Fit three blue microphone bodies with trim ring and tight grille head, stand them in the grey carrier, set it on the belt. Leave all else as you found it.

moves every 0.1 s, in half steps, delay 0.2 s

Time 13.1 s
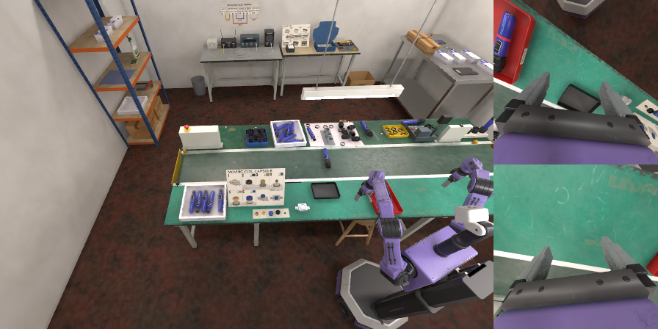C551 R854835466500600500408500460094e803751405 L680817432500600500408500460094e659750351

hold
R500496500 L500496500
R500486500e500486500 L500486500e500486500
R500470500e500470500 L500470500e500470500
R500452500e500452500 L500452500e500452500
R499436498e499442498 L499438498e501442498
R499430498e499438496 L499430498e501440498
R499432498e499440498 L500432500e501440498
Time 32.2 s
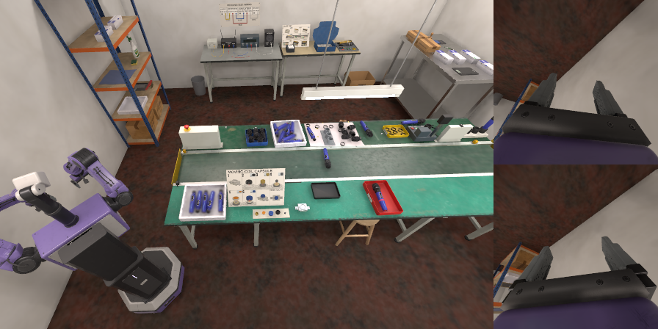C551 R205812475471594517449500414094e282710436 L163811434484594530413501451070e178718345

B578494419
B576494422
B573494424
B571494426
B568495431
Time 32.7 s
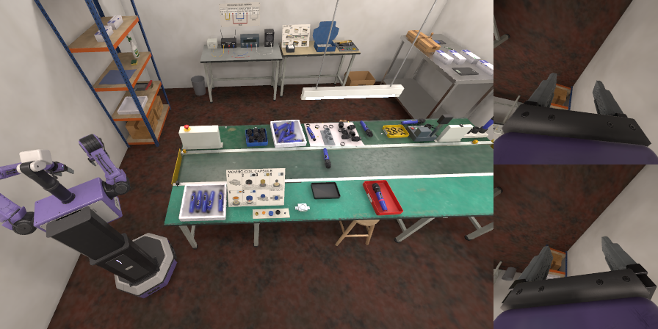C551 R216812522477594525427500432094e279710462 L164811494493594533403500477070e153718405

B564495436
B560496440
B555496445
B551497451
R499498498 L499498498 B545498456
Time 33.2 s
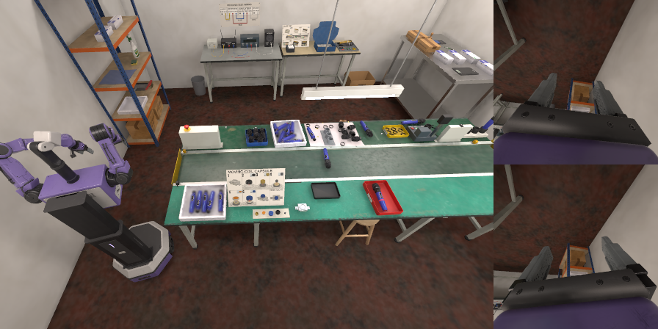C551 R237812557484594530412500452094e283710484 L180811544501594534400500502070e146718460

B540498463
B535498467
L499498496 B530499473
B523499481
B517499487
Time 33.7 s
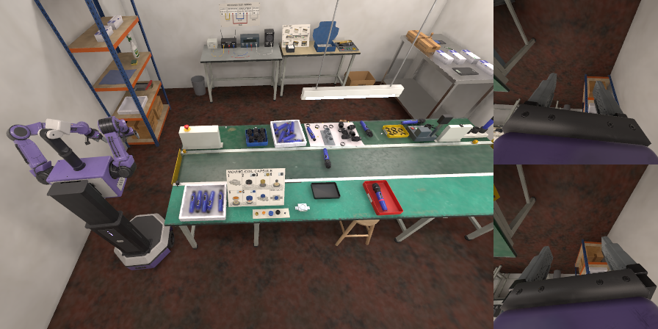C551 R255812578489594532406500467094e288710498 L196811574507594533402500519070e150718496

R496498495 L496498495 B511500491
B506500496
B508500499
R499498498 B519500498
B536500499
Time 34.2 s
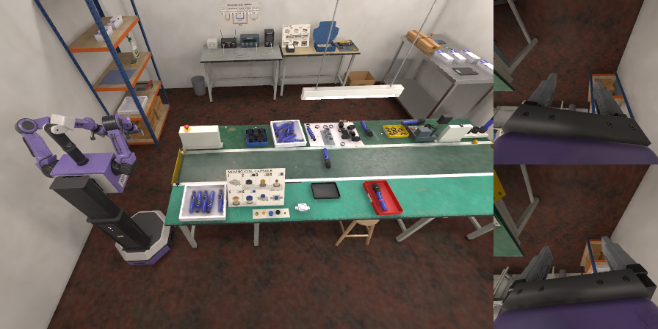C551 R260812585490594532404500471094e290710504 L202811583508594533403500523070e151718508

B550500503
B559500506
B563501506
B562501506
B556501504
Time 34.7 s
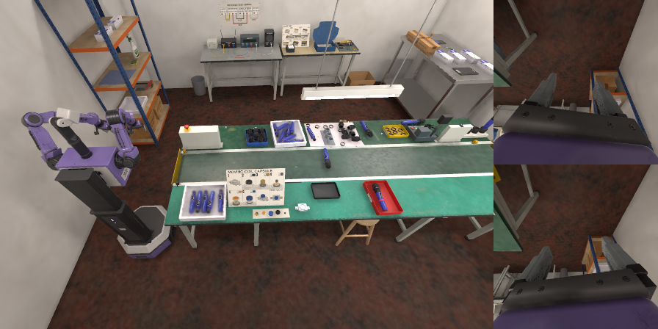C551 R262812602491594533404500473094e290710521 L203811602509594533403500524070e152718527

B545501502
B530501502
B514501502
hold
hold
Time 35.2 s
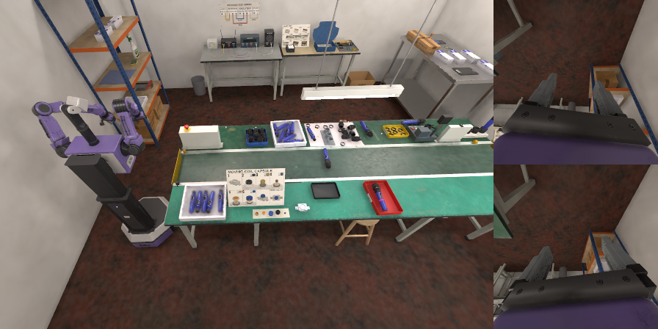C551 R260812629490594532404500472094e289710547 L201812627508594533403500523070e151718551

hold
hold
hold
hold
hold
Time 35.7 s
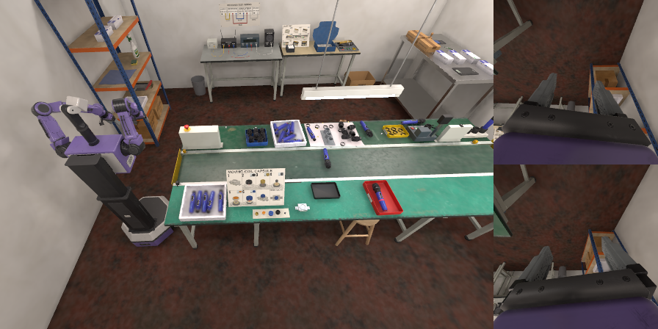C551 R259812628490594533404500471094e289710547 L201811627508594533403500523070e150718552

hold
hold
hold
B501500500
B505500500
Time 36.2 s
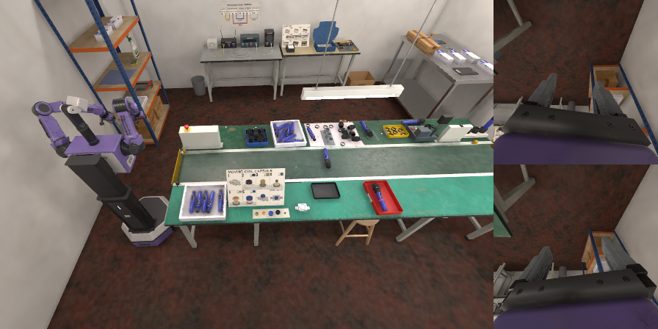C551 R260812628490594533404500472094e289710547 L201811627508594533403500523070e151718552

B513500500
B524500500
B535500499
B545500498
B553500498
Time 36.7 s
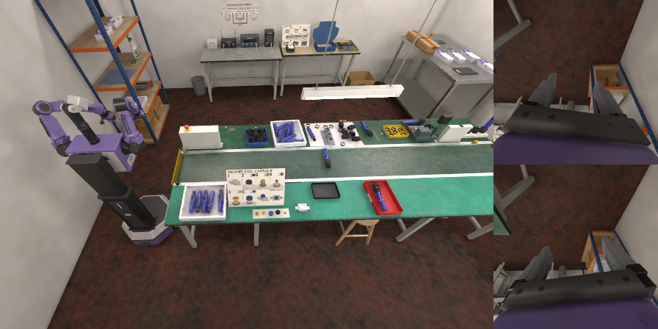C551 R259811632490594533404500471094e289710552 L200811630508594534403500523070e150718556

B560500498
B566500498
B571500498
B574500499
B576500499
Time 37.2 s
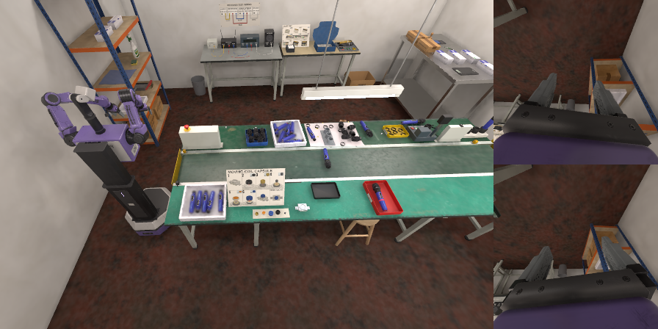C551 R259812659490594533404500472094e288710578 L200811658508594533403500523070e150718583

B576500499
B574500499
B571500500
B566500500
B561500500
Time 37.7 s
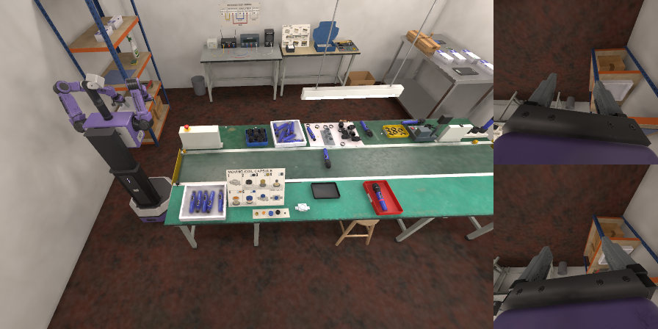C551 R258812697491594532404500472094e287710615 L199811695508594533403500524070e149718621

B553500499
B545500500
B535500500
B525500500
B514500500
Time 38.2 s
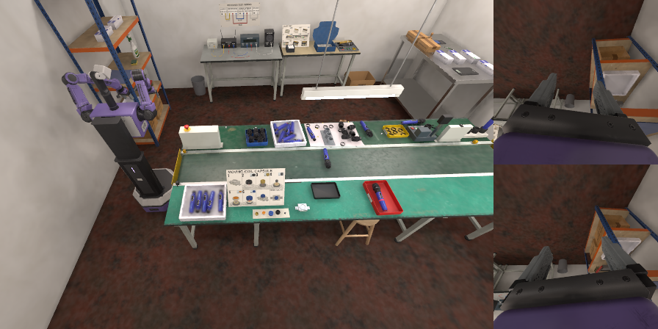C551 R258812726491594532404500472094e287710644 L199812725509594533403500524070e148718649

B506500499
B504500498
B508500494
B513500490
B518499484
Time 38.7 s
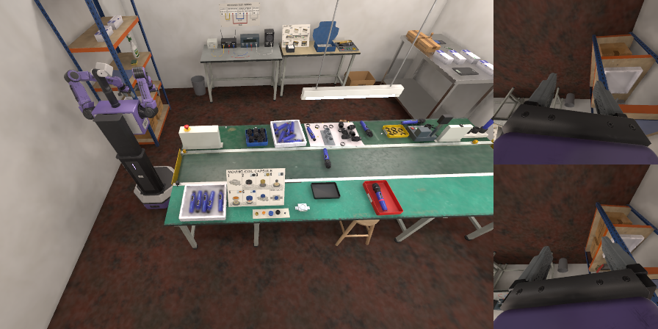C551 R258812732491594533404500473094e287710651 L199811731509594533403500524070e148718657

B523499479
L502500501 B529499476
R502500499 B533499473
B538499468
B542498464
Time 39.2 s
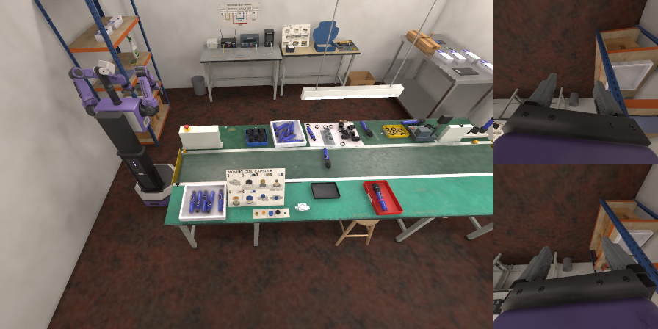C551 R265812740493594533402500478094e289710658 L207811743510594533404500530070e152718671

B547498461
L503502503 B550498457
B554497455
R502500499 B558497451
B562497449
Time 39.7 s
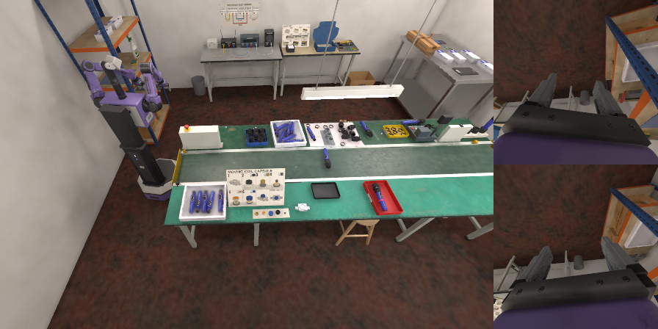C551 R283812756497594534400500490094e297710671 L225811766515594531409500541070e162718702

B565497447
B568496442
L502500499 B571496440
B573496438
B575495437
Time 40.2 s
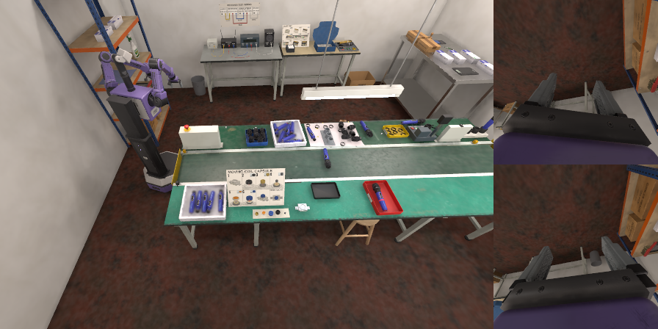C551 R312812775503594534400500509094e310710688 L257811795520594528418500557070e183718744

R502500499 L502500499 B577495434
B579495434
B581495434
B582494431
B582494431
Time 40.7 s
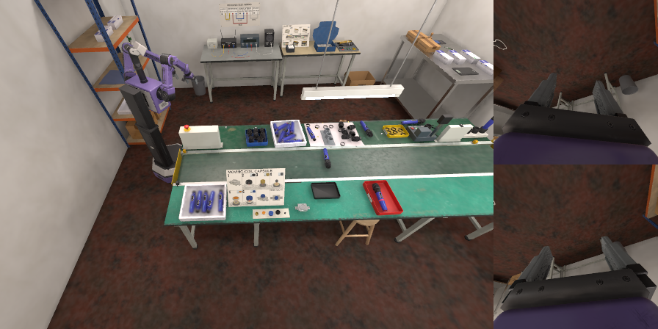C551 R351812790511594532405500531094e330710706 L302811822526594523433500574070e219718788

B582494431
B583494432
B583494431
B582494432
B581495433
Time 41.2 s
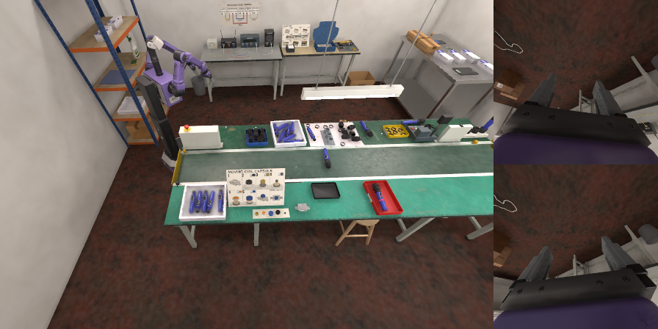C551 R397812796518594529415500553094e356710720 L357811839530594516453500588070e268718827

B580495434
B579495434
B577495434
B575495437
B573495440
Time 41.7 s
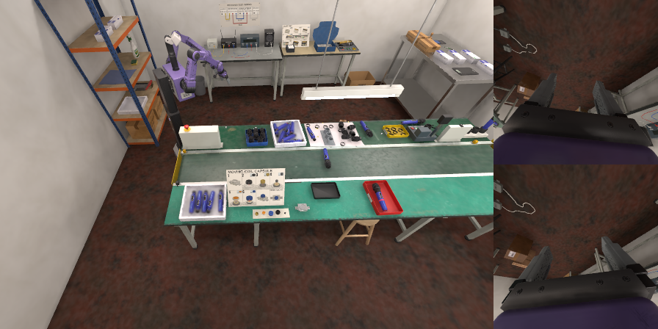C551 R441812791524594524430500571094e384710727 L413811842533594508475500597070e323718852

B571496442
B568496445
B564496447
B561497450
B558497455
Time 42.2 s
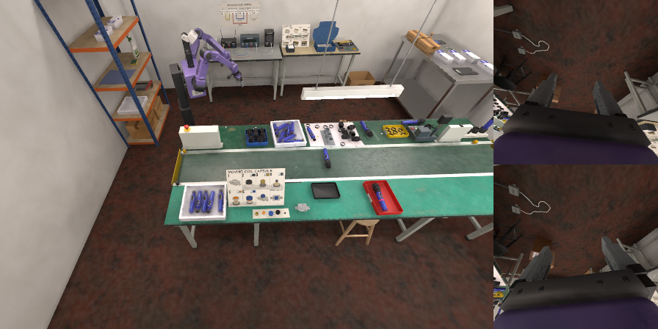C551 R480812778529594518447500585094e409710727 L463811834534594501496500600070e377718862

B554497458
B550498460
B546498465
R498498501 B542499468
B537499471
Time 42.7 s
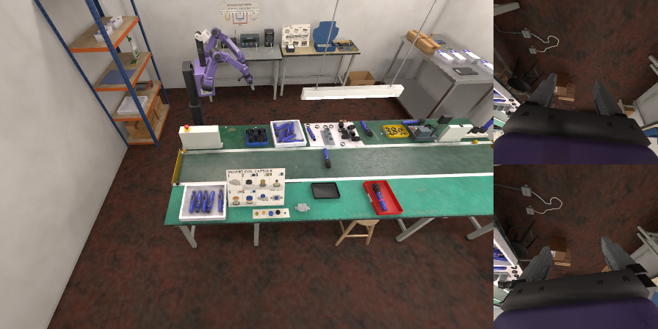C551 R507812761531594513462500593094e429710724 L500812819534594495513500599070e420718862

L498498501 B533499476
B528499478
B524499483
R499500502 L497498503 B518500488
B514500491
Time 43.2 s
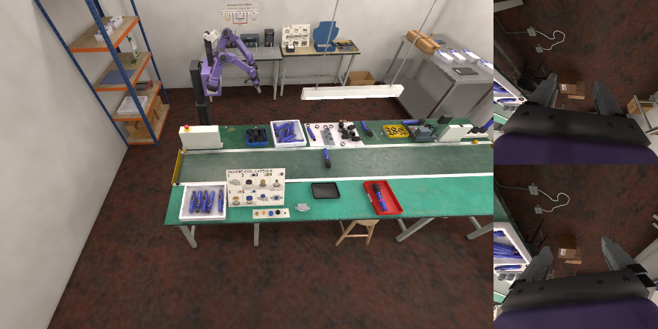C551 R523812749532594509472500596094e442710720 L522811807533594491524500597070e448718858

B508500494
R496498501 B504500495
B506500498
B515500498
B527500499
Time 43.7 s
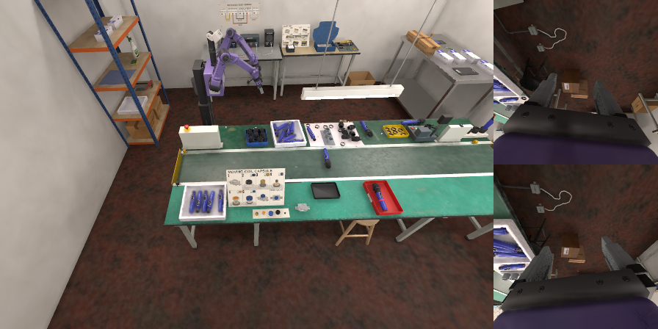C551 R529812746533594508475500597094e447710719 L529811804533594491527500596070e456718857

B538500502
B548500505
L506504500 B557500505
B564501504
B570501504
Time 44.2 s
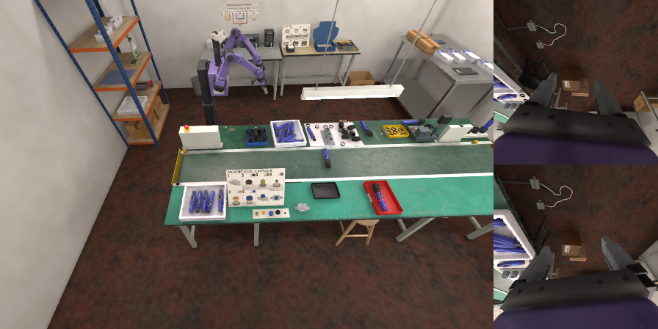C551 R542812744533594508476500597094e460710718 L543811803533594490528500596070e471718856

B573501504
B574501502
B573501502
B570501501
B565501500
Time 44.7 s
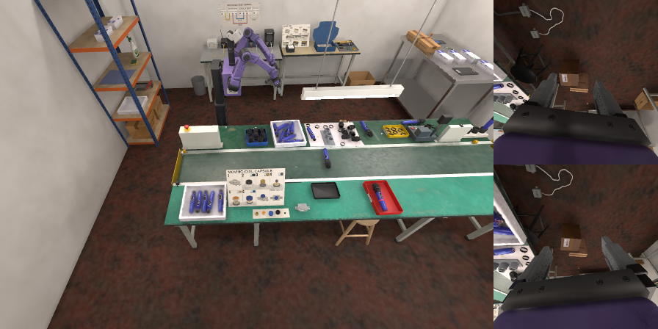C551 R577812745533594508475500597094e495710718 L577811804533594491527500596070e504718856

B559500500
B551500499
B541500499
B530500500
B519500500
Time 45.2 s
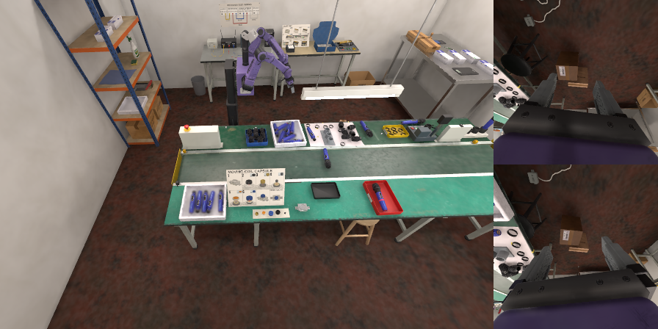C551 R609812745533594508475500597094e526710718 L609812804533594491526500596070e535718856

hold
hold
hold
hold
hold
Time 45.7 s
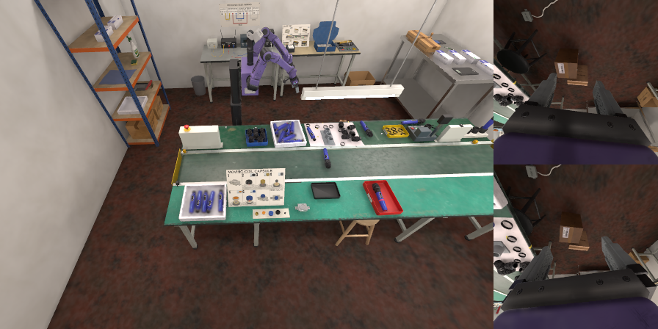C551 R617812745533594509474500597094e535710718 L617811804533594491526500597070e544718857

hold
hold
hold
hold
B503500500
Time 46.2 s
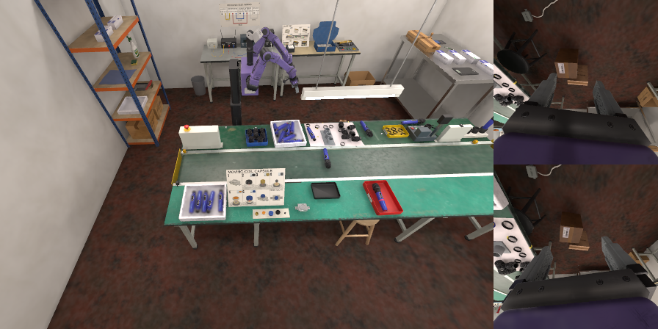C551 R617812745533594509475500597094e535710718 L617811804533594491526500596070e544718856

B510500500
B519500500
B529500500
B538500501
B547500501
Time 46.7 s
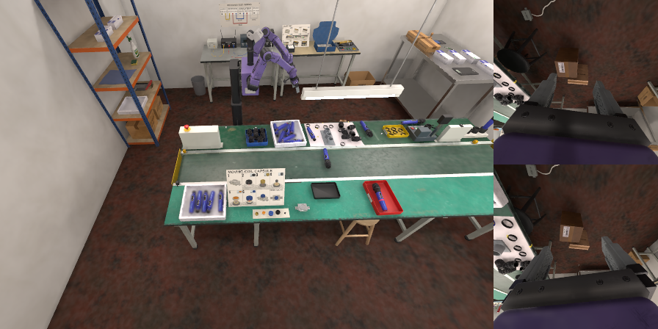C551 R619811745533594508475500597094e538710718 L620811804533594491526500596070e547718856

B554500501
B561500500
B566500500
B571500499
B574500499
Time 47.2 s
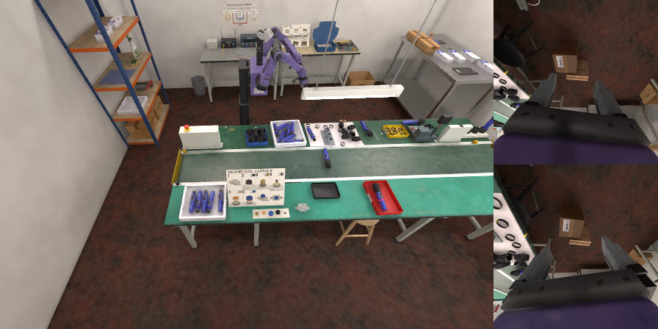C551 R643812745533594508475500597094e562710718 L644811804533594491526500596070e571718856

B576500499
B577500499
B577500499
B575500499
B572500500
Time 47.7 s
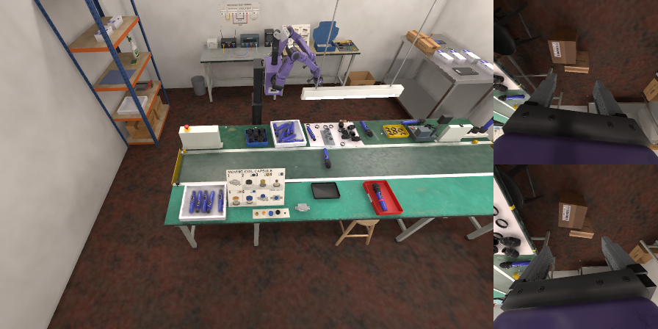C551 R680812744533594508475500597094e598710718 L681811803533594491527500596070e607718856

B568500500
B562500499
B555500499
B548500499
B540500500
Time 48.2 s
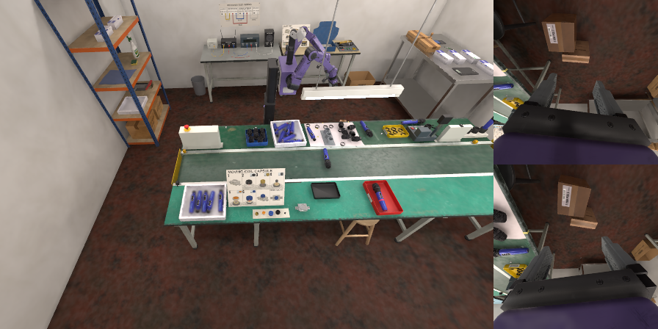C551 R715812744533594508475500597094e633710717 L716812802533594490527500596070e643718855

B532500500
B522500500
B512500500
B504500498
B502500493
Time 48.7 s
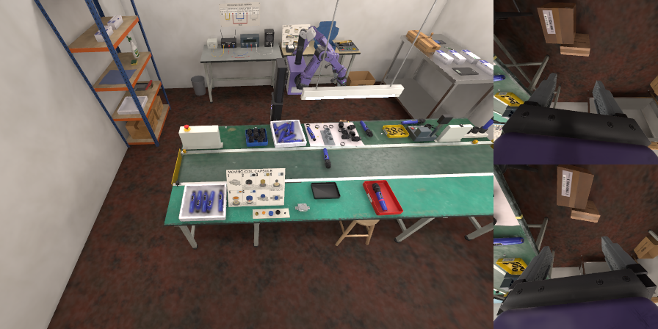C551 R734812743533594508475500597094e652710717 L735812802533594490527500596070e661718855

B503500486
B505500478
B507500470
R503502497 L503502497 B509500462
R499500496 B511500455
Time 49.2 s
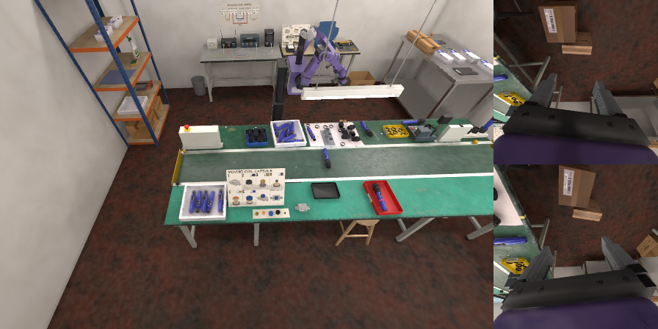C551 R734812739533594507478500598094e652710716 L737811798533594489530500595070e666718853

B512499449
B514499442
L501500498 B515499436
B517499432
R499500498 B518499427
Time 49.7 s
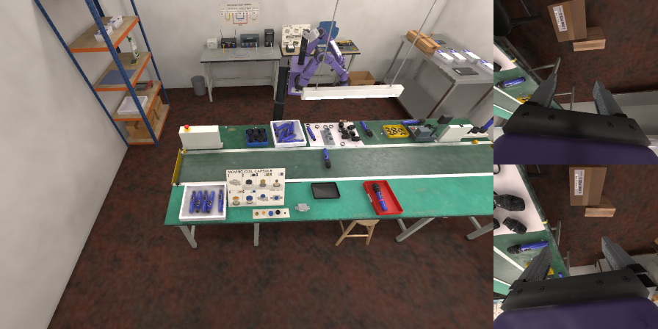C551 R733812719534594502494500600094e647710709 L745811777531594484545500589070e683718842

B519499422
L498500499 B520498417
B521498414
B521498412
L499500498 B522498411
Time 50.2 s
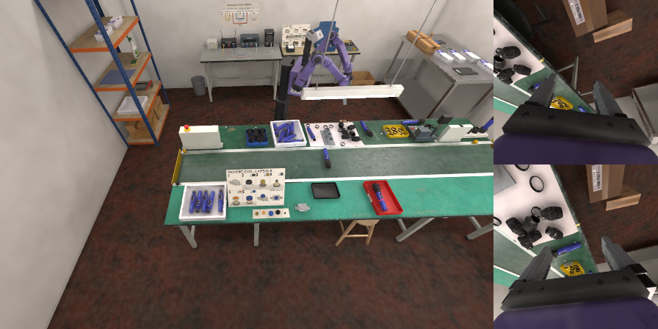C551 R723812688533594493520500598094e638710699 L750811740525594477566500575070e707718819

B522498408
B523498408
B522498408
B522498409
B522498410
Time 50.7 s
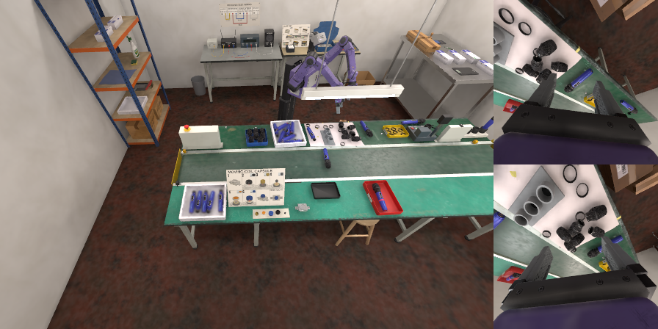C551 R702812654529594483549500587094e624710692 L743811696517594470586500551070e727718785

L498498501 B522498412
B521498414
B520498418
B519498422
B518498427
